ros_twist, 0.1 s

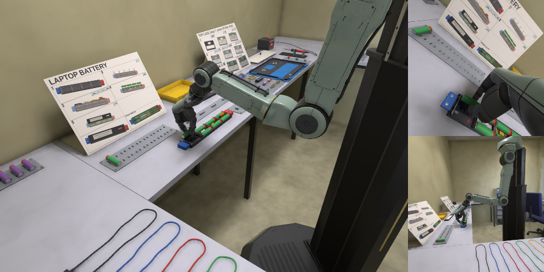R 438 -327 804, -14 3 -99, 66 -74 -12, 4, tips 20 41 148, 21 72 149, 8 54 76, -14 52 67. Base. Camera 509 555 1334, -13 -84 -54, -99 16 -2

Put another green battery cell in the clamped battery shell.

twist: {linear: {x: -0.006, y: 0.011, z: -0.033}, angular: {x: 0.13, y: -0.01, z: -0.18}}
gripper: {position: 0.000}
thumb: {thumb_x: 0.000, thumb_y: 0.000, thumb_z: 0.000}
index: {index_x: 0.000, index_y: 0.000, index_z: 0.000}
middle: {middle_x: 0.000, middle_y: 0.000, middle_z: 0.000}
ring: {ring_x: 0.000, ring_y: 0.000, ring_z: 0.000}
cmd_vel: {linear: {x: 0.000, y: 0.000}, angular: {z: 0.00}}
